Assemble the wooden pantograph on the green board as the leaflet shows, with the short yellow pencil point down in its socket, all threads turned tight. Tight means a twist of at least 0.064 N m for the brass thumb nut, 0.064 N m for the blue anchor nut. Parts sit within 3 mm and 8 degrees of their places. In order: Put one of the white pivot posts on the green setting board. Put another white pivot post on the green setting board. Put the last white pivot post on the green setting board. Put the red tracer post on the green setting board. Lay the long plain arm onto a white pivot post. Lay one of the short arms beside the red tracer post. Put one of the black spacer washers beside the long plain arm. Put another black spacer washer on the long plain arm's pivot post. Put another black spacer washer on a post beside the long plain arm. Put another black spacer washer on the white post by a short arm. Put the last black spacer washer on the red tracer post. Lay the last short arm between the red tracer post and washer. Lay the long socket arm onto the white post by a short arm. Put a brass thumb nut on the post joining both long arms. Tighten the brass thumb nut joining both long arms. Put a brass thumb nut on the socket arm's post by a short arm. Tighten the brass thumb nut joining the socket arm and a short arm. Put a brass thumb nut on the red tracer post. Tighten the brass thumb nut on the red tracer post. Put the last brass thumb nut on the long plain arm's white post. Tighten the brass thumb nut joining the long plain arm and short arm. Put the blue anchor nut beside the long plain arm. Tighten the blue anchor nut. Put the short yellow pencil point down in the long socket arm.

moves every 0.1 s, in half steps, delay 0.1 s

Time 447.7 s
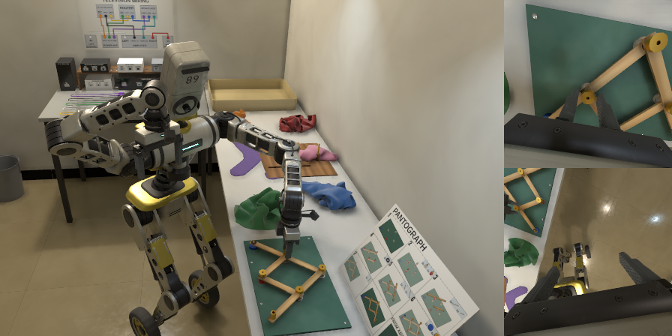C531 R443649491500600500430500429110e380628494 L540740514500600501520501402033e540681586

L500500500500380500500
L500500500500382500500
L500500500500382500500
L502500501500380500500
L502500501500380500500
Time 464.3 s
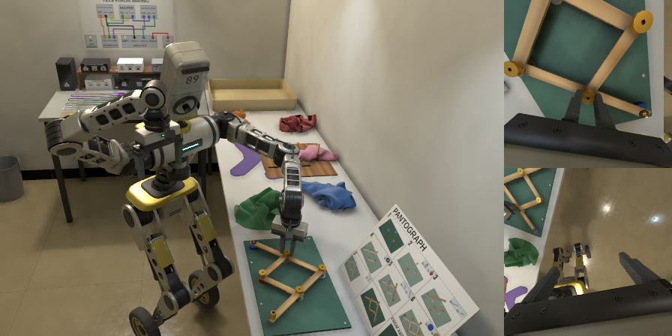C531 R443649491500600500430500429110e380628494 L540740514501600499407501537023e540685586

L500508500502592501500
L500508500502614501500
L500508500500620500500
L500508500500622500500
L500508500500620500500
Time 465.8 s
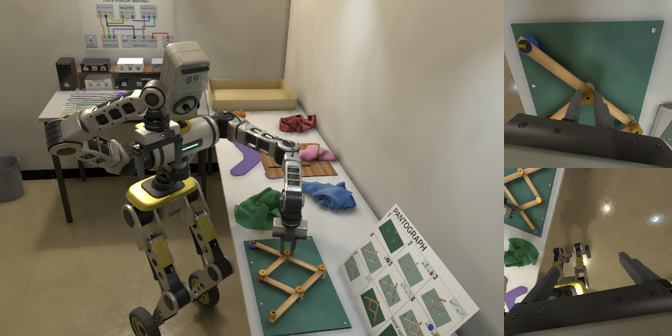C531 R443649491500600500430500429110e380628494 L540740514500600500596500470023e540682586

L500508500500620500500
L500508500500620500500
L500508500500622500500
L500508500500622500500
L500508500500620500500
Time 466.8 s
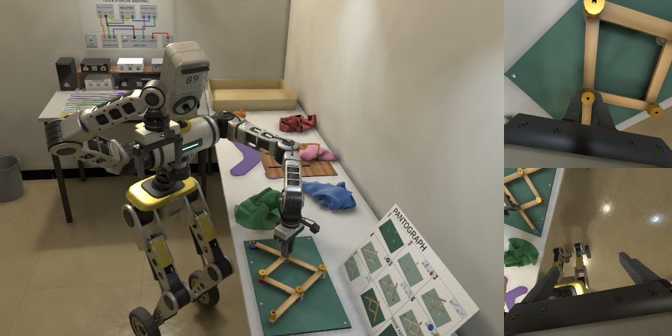C531 R443649491500600500430500429110e380628494 L540740514500600500420501440023e540681586

L500508500500572500500
hold
L500506500500506500500
hold
hold
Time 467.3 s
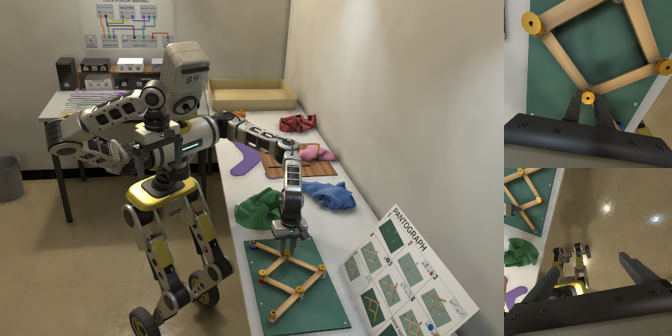C531 R443649491500600500430500429110e380628494 L540740514501600500402501479023e540681586

L500504500500500500511
L500500500500492500500
L500494500500452500500
L500488500500408500500
L500488500500386500500
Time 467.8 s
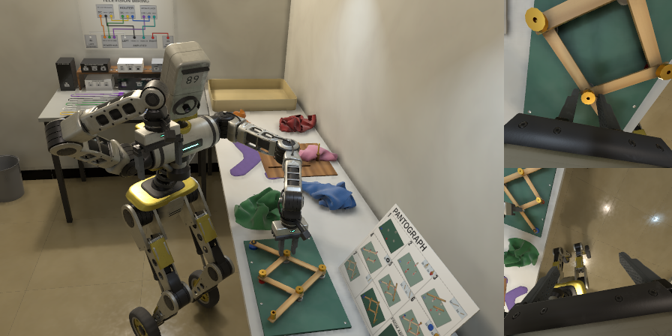C531 R443649491500600500430500429110e380628494 L540740514501600500410501456034e540680586

L500490500500380500500
L500494500500380500500
L500498500500380500500
L500500500500382500500
L500500500500382500480
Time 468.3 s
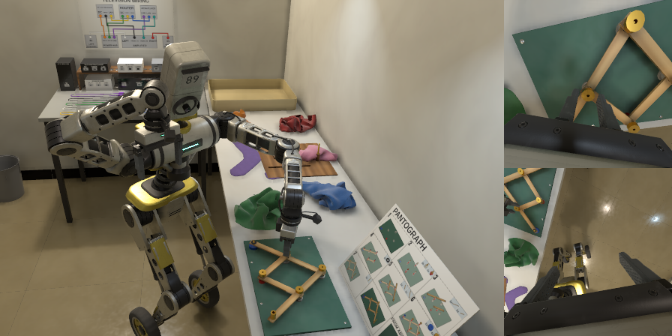C531 R443649491500600500430500429110e380628494 L540738514500600501487501401034e540680586

L500500500500380500500
L500500500500380500500
L500500500498380499500
L500500500498380499500
L500500500500382500500
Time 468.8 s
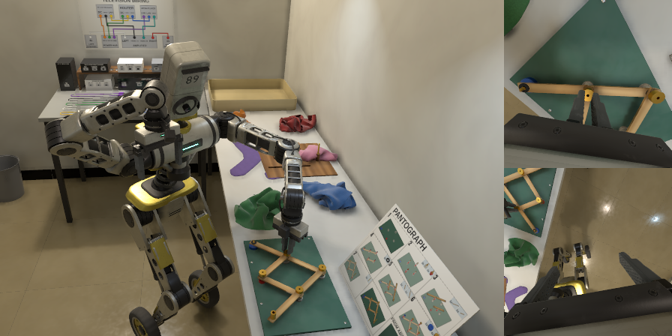C531 R443649491500600500430500429110e380628494 L540738514500600500582500443014e540681586

L500500500502382501500
L498502499500380500500
L498502499500380500500
L500500500500382500500
L500500500500382500500
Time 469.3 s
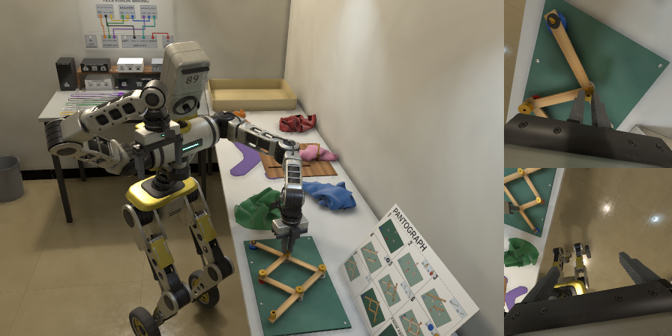C531 R443649491500600500430500429110e380628494 L540738514500600500588501547014e540681586

L500500500500380500500
L500500500500380500500
L500500500500380500500
L500500500500382500500
L502500501500382500500
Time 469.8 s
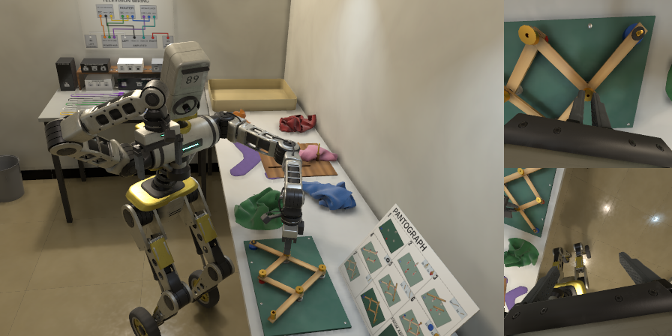C531 R443649491500600500430500429110e380628494 L540738514500600499499501600014e541682586

L500500500500380500500
L500502500502380501500
L500504500502388501500
L500506500500430500500
L500508500500474500500
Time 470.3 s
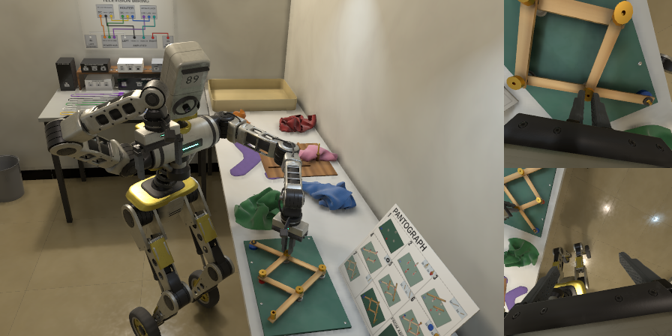C531 R443649491500600500430500429110e380628494 L540738514500600500411500546014e540683586

L500512500
L500520500
hold
hold
hold
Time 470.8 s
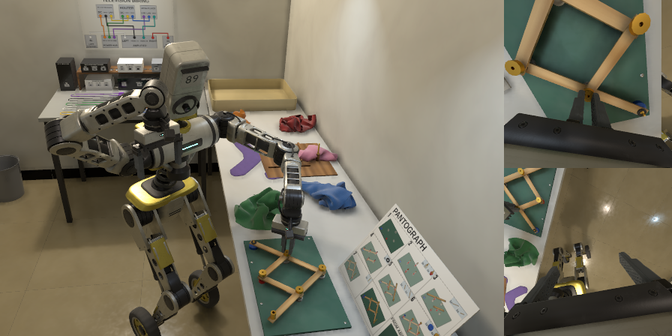C531 R443649491500600500430500429110e380628494 L540739514500600500406501535014e540684586

L500524500500550500500
L500526500500598500500
L500530500500620500500
L502532501502622501500
L502536501502622501500
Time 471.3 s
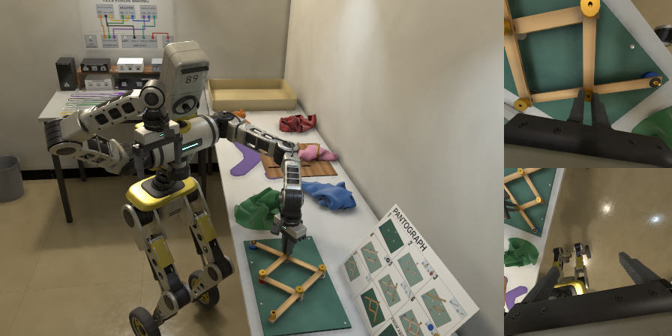C531 R443649491500600500430500429110e380628494 L540739514501600499448501586014e540683586

L500538500500622500500
L500538500500622500500
L500538500502622501500
L502538501502622501500
L502538501501622503500
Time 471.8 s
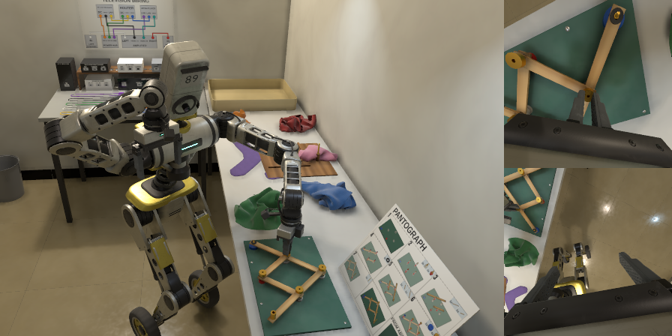C531 R443649491500600500430500429110e380628494 L540739514501600500562500579014e540682586

L502538501499620502500
L501538503499620502500
L501538503502622501500
L501538503502622501500
L501538503502622501500
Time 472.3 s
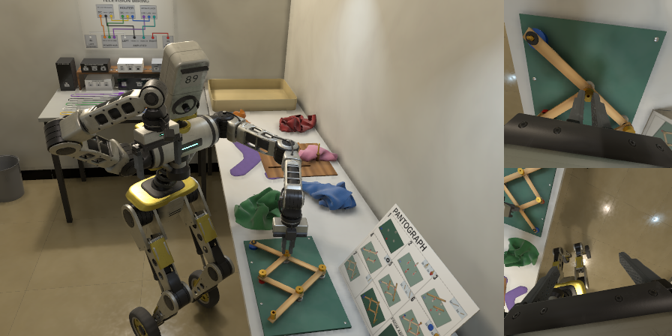C531 R443649491500600500430500429110e380628494 L540739514500600500600500493014e540681586

L502538501502622501500
L502538501502624501500
L502538501502624501500
L502538501500622500500
L502538501500622500500
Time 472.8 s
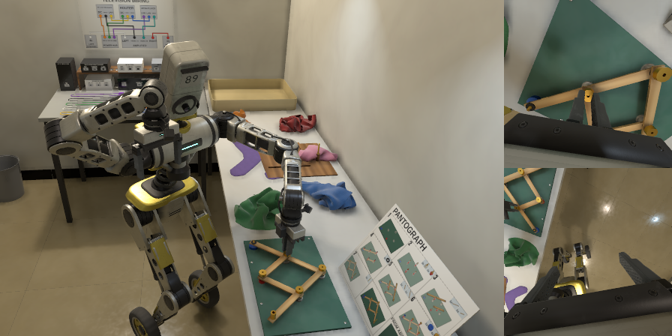C531 R443649491500600500430500429110e380628494 L540739514500600500539500408014e540681585

L502538501502622501500
L502538501502622501500
L500538500502622501500
L500538500499624502500
L500538500501624503500
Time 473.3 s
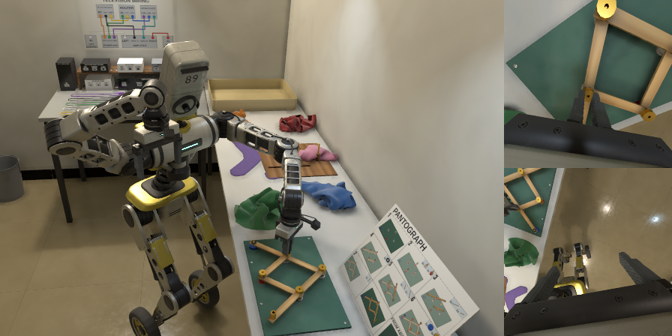C531 R443649491500600500430500429110e380628494 L540739514501600500437501423014e540680585

L500538500502616501500
L500538500502574501500
L500538500500530500500
hold
hold
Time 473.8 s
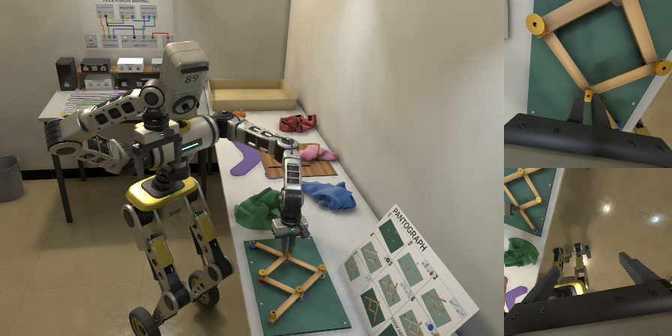C531 R443649491500600500430500429110e380628494 L540739514501600500403501477014e540680585

L500514500
L501486503
L502446507
L502412516499498502520
L506424545500476500500
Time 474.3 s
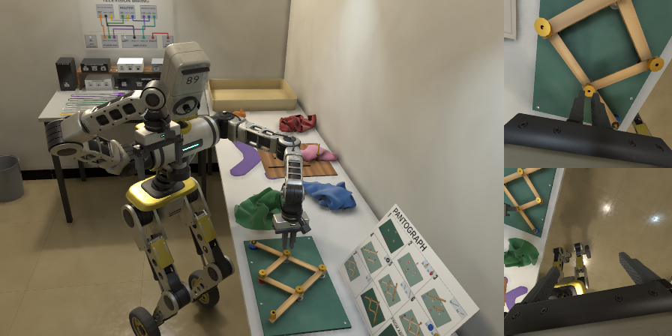C531 R443649491500600500430500429110e380628494 L540729515500600500403500477033e542675588

L512456575500450500500
L517482596500438500500
L517496605499436502500
L516502609499436502500
L516502609501436503500
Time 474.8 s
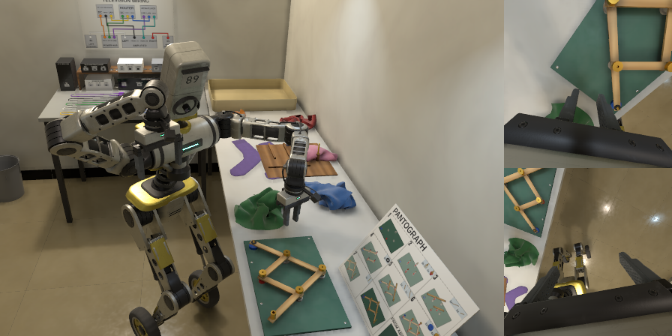C531 R443649491500600500430500429110e380628494 L544723537500600499423500436034e550672606

L516502609502436501500e514494608
L516502609502434501500
L514502608501434503500
L514502608499436502500
L514502608500436500500
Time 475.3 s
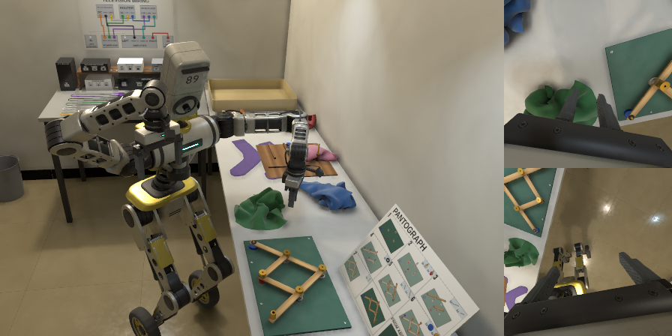C531 R443649491500600500430500429110e380628494 L548723566500600499473499404034e553672635

L514502608502436501500
L512502608501436503500
L512500608501436503500
L510500609502438501500
L508500608502438501500
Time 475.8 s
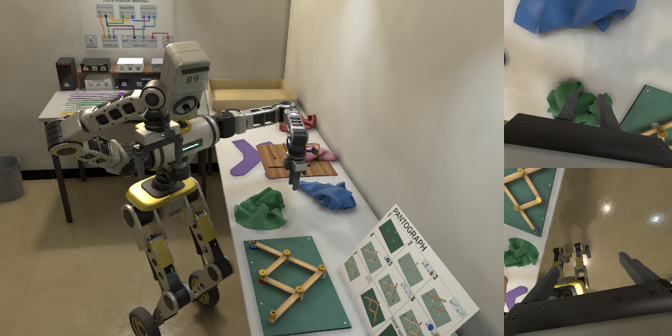C531 R443649491500600500430500429110e380628494 L551723595500600499532499405034e544674664

L508502608500438500500
L506502607500440500500
L506500607502442501500
L504500607502442501500e414512561
L503500608502440501500e409516557
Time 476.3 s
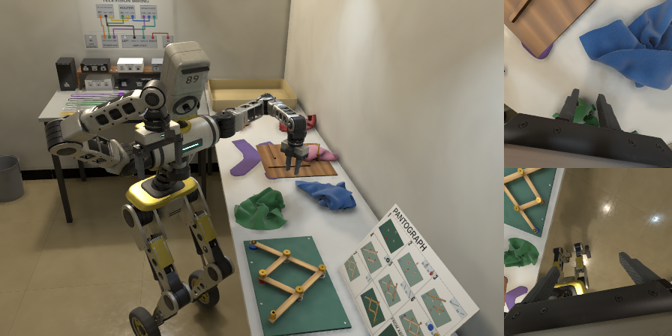C531 R443649491500600500430500429110e380628494 L552723626500600499581499441034e519676691

L503500608500440500500e411514547
L501500608500440500500e412506539
L501502610502442501500e418506530
L501500610502442501500e422506524
L500500607502442501500e432506517
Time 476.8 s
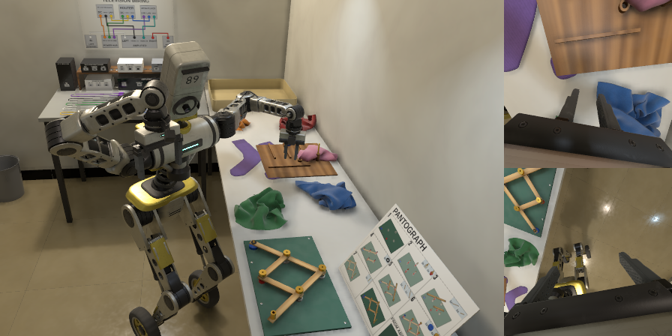C531 R443649491500600500430500429110e380628494 L552723653500600499599500487034e500678699

L500500607502440501500e437506512
L499502609502440501500
L497504608501440498500
L497502608501440498500
L495502607502440501500e471502502
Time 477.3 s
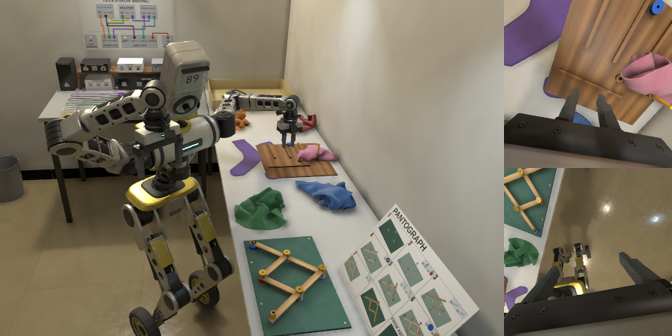C531 R443649491500600500430500429110e380628494 L552723685501600499588500547034e482678702

L495504607502440501500
L495504607500440500500
L493504609501440498500
L491506608503440499500e500502500
L491506606502440501500
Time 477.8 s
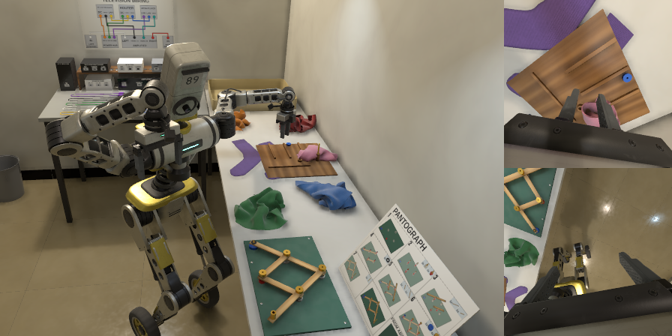C531 R443649491500600500430500429110e380628495 L550724711501600500554500584034e478678702

L493508607502440501500
L495510603502440501500
L508522580502436501500
L526538551503432499500e546514496
L543558510503434499500e546532492
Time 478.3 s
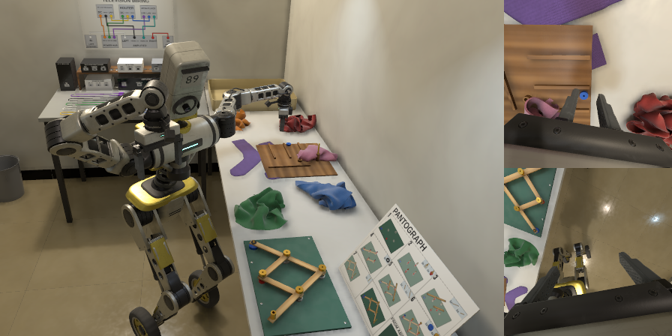C531 R443649491500600500430500429110e380628494 L550730737500600500492500600034e487679702

L553570480500442500500e545536489
L548562476501466498500
L530548488503488499500
L514524497
L504508500500500500500
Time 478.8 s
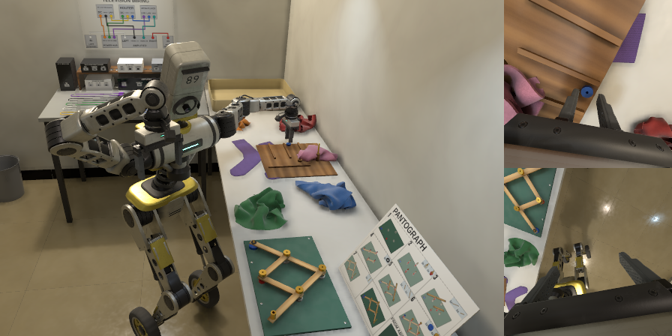C531 R443649491500600500430500429110e380628494 L559743734500600501465499594034e494684700

hold
hold
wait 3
L502500501
hold
hold
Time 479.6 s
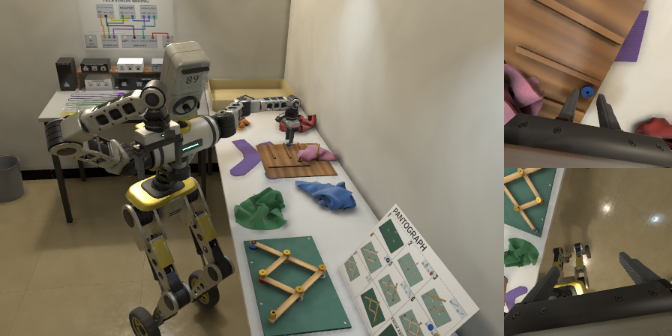C531 R443649491500600500430500429110e380628494 L559743734500600501465499594034e495685700

hold
L499512497
L499522497499498502500
L498524499
L500518500
L500512500
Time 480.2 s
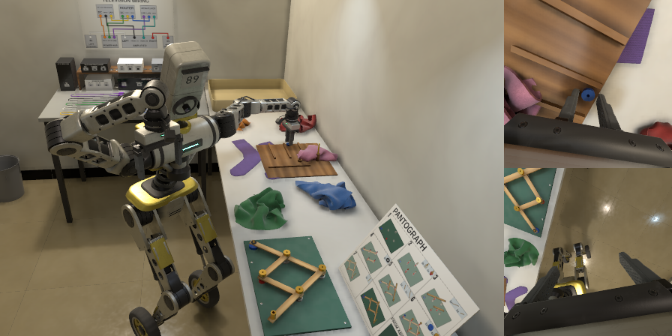C531 R443649491500600500430500429110e380628494 L559747733500600500464499593034e496686700

L500506500
hold
hold
L500500500498500499467
hold
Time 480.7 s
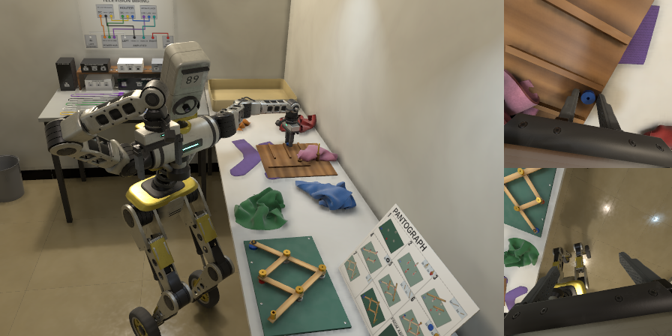C531 R443649491500600500430500429110e380628494 L559748733500600500464499593034e496686699

L500500500500500500500
hold
L500500500
hold
hold
L498476499
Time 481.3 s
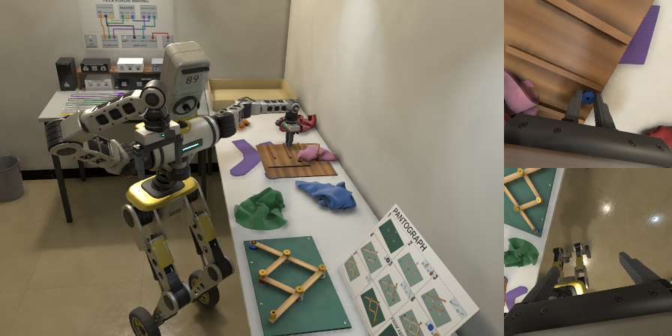C531 R443649491500600500430500429110e380628494 L559748733500600500464500593023e496686699

L491448501
L473426504500508500500e470478510
L455416506500518500500
L436418499500532500500
L429428484500542500500
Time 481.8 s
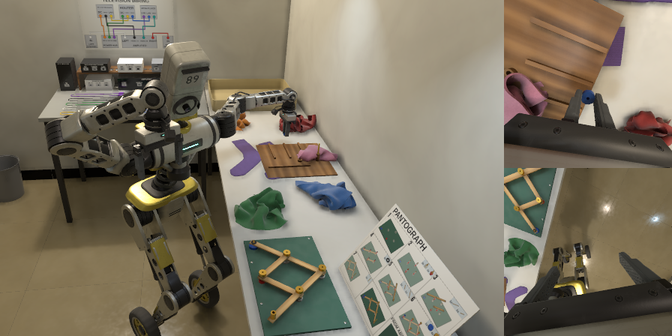C531 R443649491500600500430500429110e380628494 L550730734500600501477499597023e486680702

L452448447497540501500
L482468412497532501500e457496501
L503482392499528502500e475504499
L509488388499526502500e492510499
L509490388497524501500
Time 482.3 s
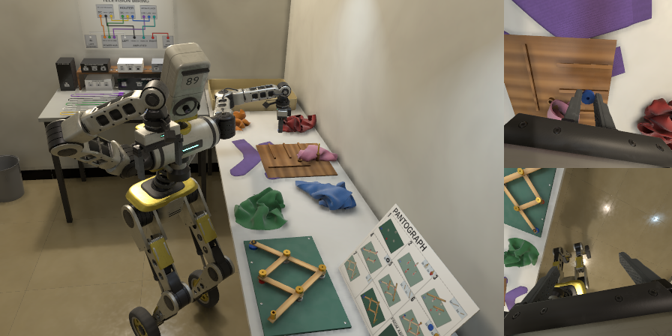C531 R443649491500600500430500429110e380629495 L545721715500600501504499600023e475678702

L509492388498524499500
L507492387498524499500e510476502
L506494384497522501500
L501496385
L501496387498498499500
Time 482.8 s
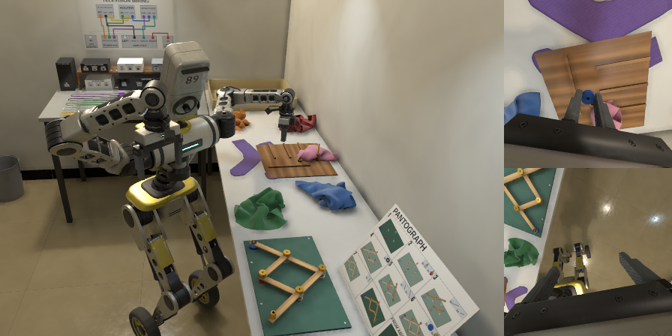C531 R443649491500600500430500429110e380628494 L547719685500600501525499597023e477675702

L496496387498488499500
L494498386497484501500e553502497
L492500388499484502500e562504494
L490500387500484500500
L489500389500484500500
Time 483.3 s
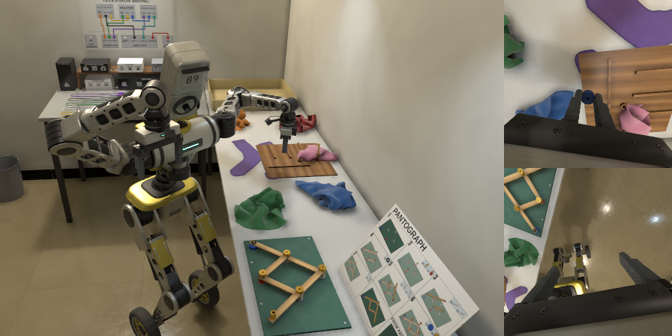C531 R443649491500600500430500429110e380628494 L546718656500600501514499599023e489674702

L489500389498482499500
L489500389498482499500
L487500388498484499500
L485500389499484502500
L482500390499482502500
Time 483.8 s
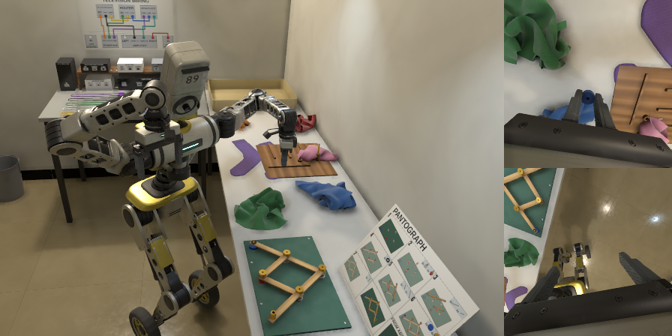C531 R443649491500600500430500429110e380628494 L543718626500600500499500600023e514672694

L480500391498482499500
L477500393498482499500
L475500392498482499500
Re499500502 L473500391500482500500e575502388
L469500392500480500500
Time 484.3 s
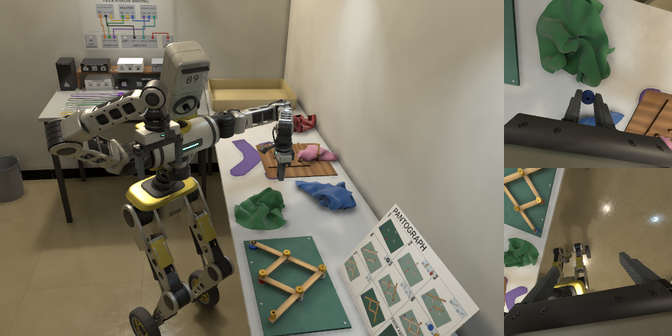C531 R443649491500600500430500429110e380628494 L537718597500600500482500598023e540675671

L466498393500480500500
L463500396497480501500
L462500398497480501500
L460500397498480499500
L458500396500482500500
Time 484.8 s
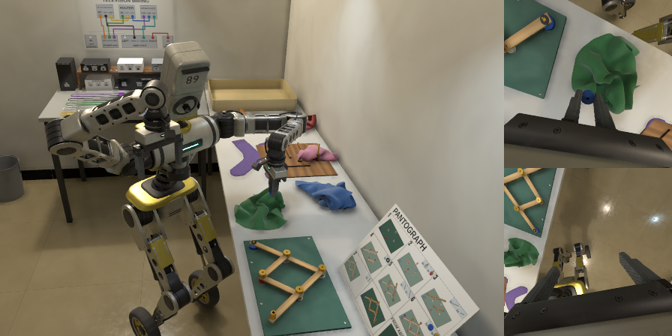C531 R443649491500600500430500429110e380628495 L528718568500600500465500594023e553675638

L456500397500482500500
L456500397498482499500e483488388
L456500397498480499500
L459504401498480499500
L467532419498486499500
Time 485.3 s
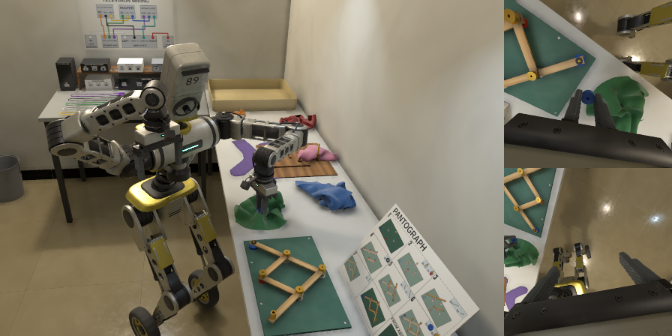C531 R443649491500600500430500429110e380629495 L516718541500600501449499586023e550673607

L477562444497490501500
L489568472
L499556491
L502532501
L502510501500500500500
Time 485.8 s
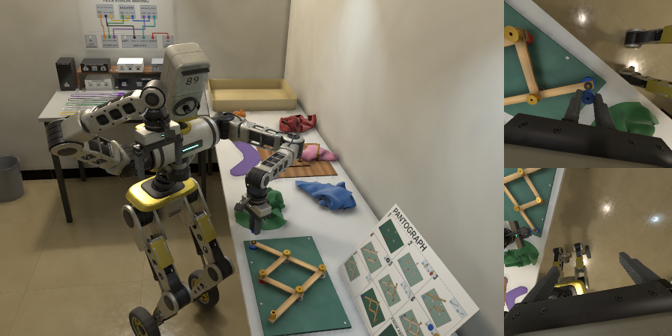C531 R443649491500600500430500429110e380628495 L512732530500600500443500582023e545679594

hold
L500500500
Re497494507
L500504500
L500508500
L500510500
